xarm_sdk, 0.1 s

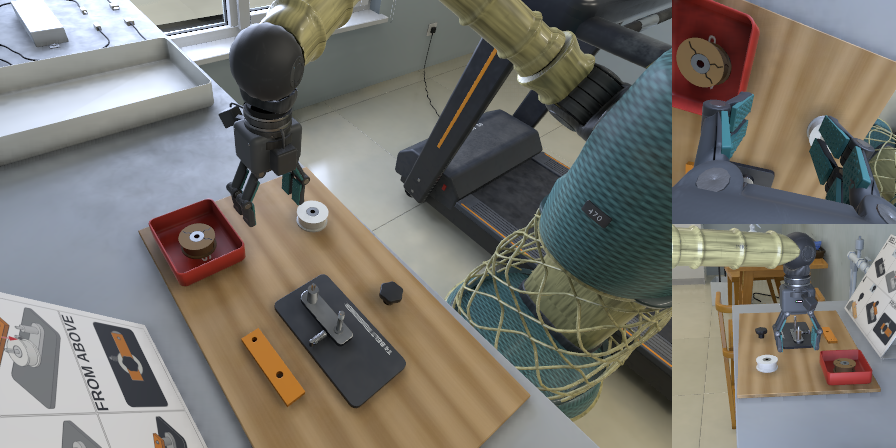R 832 -189 935, 1 -1 -100, -98 -21 -1, 78. Camera 980 260 1397, -36 -58 -73, -90 43 10
arm.set_servo_cartesian([832.3, -188.9, 935.1, -179.7, -0.7, -77.6])
arm.set_gripper_position(592)

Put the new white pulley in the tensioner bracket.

arm.set_servo_cartesian([784.5, -186.6, 923.9, -180.2, -0.2, -76.7])
arm.set_gripper_position(603)
